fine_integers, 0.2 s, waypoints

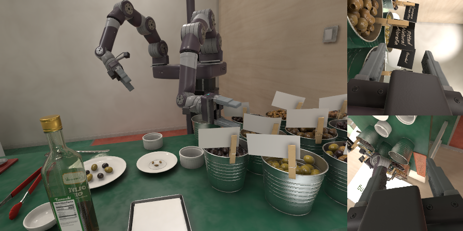R 456 -46 271, -3 73 -68, -61 -55 -57, 72. L 496 490 191, 23 97 -10, 18 6 98, 67. Camera 1052 690 376, -75 -60 -29, -61 79 -7
45644,-4596,27058,-22280,7420,3573,7249,49572,49039,19106,4503,22537,20773,6676

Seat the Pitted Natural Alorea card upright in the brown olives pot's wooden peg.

45647,-4578,27063,-22279,7424,3568,7249,49991,49302,22144,4363,23998,19223,2676
